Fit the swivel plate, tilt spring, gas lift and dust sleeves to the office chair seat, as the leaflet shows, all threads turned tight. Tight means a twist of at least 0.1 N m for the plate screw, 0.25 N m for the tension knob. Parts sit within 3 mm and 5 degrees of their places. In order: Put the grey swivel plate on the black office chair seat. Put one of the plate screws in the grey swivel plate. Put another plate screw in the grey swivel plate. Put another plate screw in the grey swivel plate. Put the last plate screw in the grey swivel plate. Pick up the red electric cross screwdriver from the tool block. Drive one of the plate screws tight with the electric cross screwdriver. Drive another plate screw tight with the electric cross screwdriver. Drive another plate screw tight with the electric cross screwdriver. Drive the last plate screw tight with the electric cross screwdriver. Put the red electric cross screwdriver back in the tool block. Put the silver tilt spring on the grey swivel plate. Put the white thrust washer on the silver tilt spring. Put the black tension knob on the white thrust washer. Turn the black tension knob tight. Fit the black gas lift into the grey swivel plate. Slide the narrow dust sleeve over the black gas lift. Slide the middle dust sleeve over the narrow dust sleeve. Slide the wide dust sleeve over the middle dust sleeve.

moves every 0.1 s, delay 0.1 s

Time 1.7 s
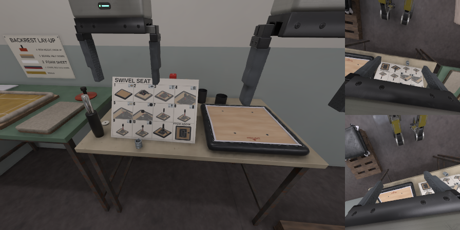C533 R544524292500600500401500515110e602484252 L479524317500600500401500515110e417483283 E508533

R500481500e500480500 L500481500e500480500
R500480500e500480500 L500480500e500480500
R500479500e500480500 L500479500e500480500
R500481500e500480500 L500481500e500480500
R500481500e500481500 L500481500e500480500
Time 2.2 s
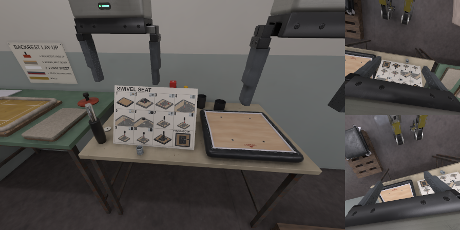C533 R544524292500600500401500515110e602484252 L479524317500600500401500515110e417483283 E508533

R500481500e500481500 L500481500e500481500
R500481500e500481500 L500481500e500481500
R500481500e500481500 L500481500e500481500
R500481500e500481500 L500481500e500481500
R500481500e500481500 L500481500e500481500
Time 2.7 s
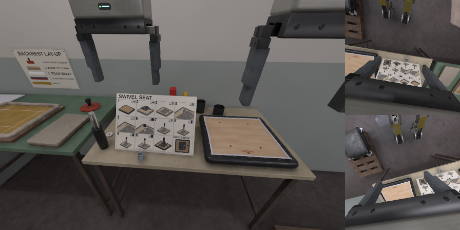C533 R544524292500600500401500515110e602484252 L479524317500600500401500515110e417483283 E508533

R500481500e500481500 L500481500e500481500
R500483500e501481500 L500483500e499481501
R500486500e502481501 L500486500e498481501
R500491500e501487501 L500491500e499487501
Le500495500
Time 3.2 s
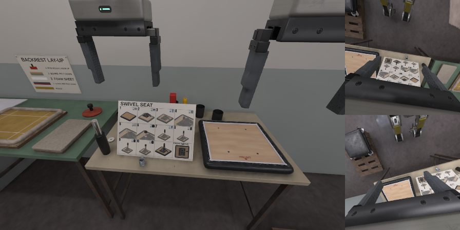C533 R543525292500600500401500515110e602484253 L479525317500600500401500515110e417483283 E508533

L500499500
hold
hold
hold
R511498514503500500500 L492498515504500500500
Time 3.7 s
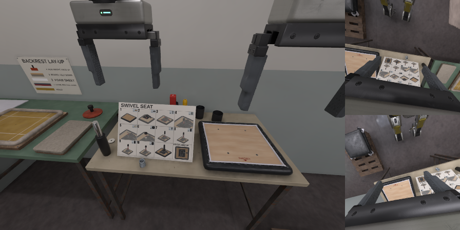C533 R543526292500600500401500515110e602484253 L479526317500600500401500515110e417483283 E508533

R523497529506500499500 L484496531507500499500
R530496538507500499500e507507501 L480496541509500498500
R532496541508500499500e506506501 L478496544510500498500
R532495542509500498500 L477495544511500499500
R533496542509500498500 L477495544511500499500
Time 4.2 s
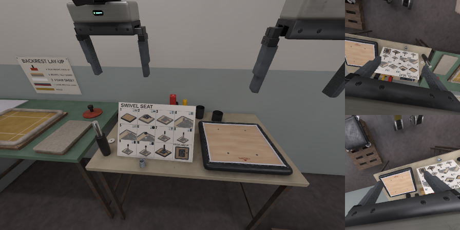C533 R555524307501599510401500515110e606487253 L471524333502599513401501515110e414487284 E508533

R533496543509500499500 L477495544511500499500e496505502
R533495542510500499500 L478495542511500499500e498504502
R533495541510500498500 L483495533509500499500
R531495540509500498500 L488496523506500499500
R524496532507500499500e497502507 L494498513
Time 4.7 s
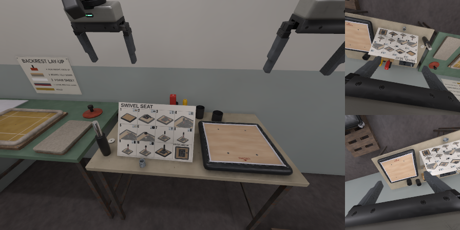C533 R574522330504596527401500514110e607492257 L460521356505595531401500515110e412490286 E508533

R517498522505500499500e497499504
R508498511e499500502 L501499499501500500500
R502499504
R500499501501501500500 L500500500
hold
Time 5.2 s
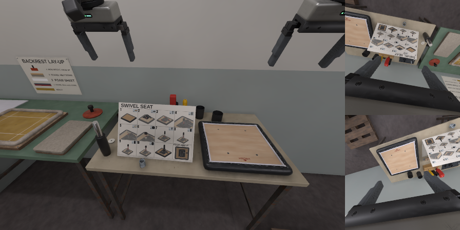C533 R582521340505594533401500514110e606493260 L458521359505594534401500515110e412490287 E508533

hold
B500500501
B498500507
B495500519
L498500499 B491500533
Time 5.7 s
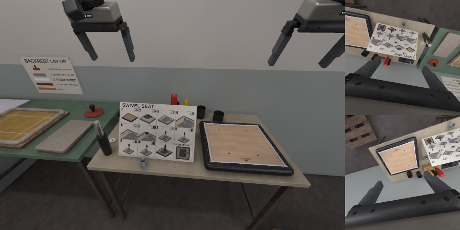C533 R582521340505594534401500515110e607493259 L458521359505594534401500515110e412490288 E508533

R498499499 B488499546
R498499500500499500500 B485499556
R499500500 L499499499 B482499564
R499500500 B481499569
L499499499500499500500 B481499573
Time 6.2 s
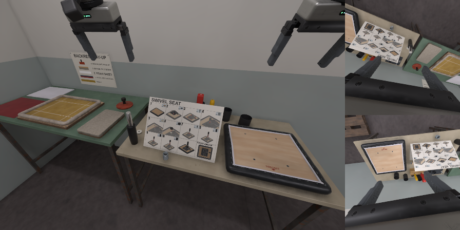C533 R581521340505594534401500514110e607493258 L458521359505594534401500515110e413491290 E508533

B481499573
B481499571
B482499565
B484499558
B487499548
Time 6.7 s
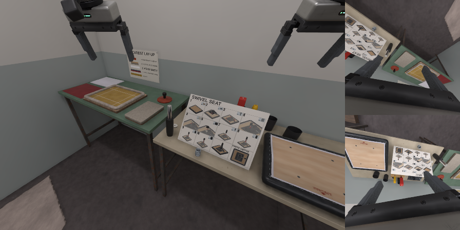C533 R581521341505594534401500514110e607493258 L458521359505594534401500514110e413490290 E508533

B490499537
L502501501 B494500524
R502501500 B498500510
R502501500 L502500501 B504500503
B511500506
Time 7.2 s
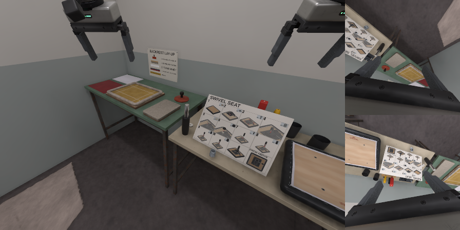C533 R582521340505594534401500514110e607493260 L458521359505594534401500514110e412490287 E508533

B520500512
B528501517
B536501522
L499501501 B543501526
B549501530
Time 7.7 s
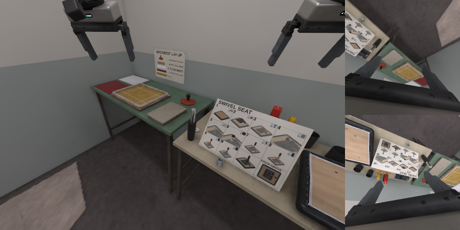C533 R582521340505594534401500514110e607493256 L458521359505594534401500514110e412490286 E508533

R499500501 B555502534
R499500501 B560502537
B563502539
B566502540
B568503541
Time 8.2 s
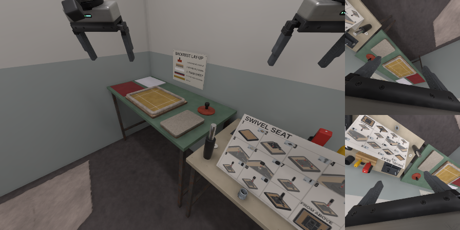C533 R582521340505594534401500514110e606493254 L458521359505594534401500514110e412490284 E508533

R499500501 B569503542
B569503542
B567503541
B565502540
B562502538
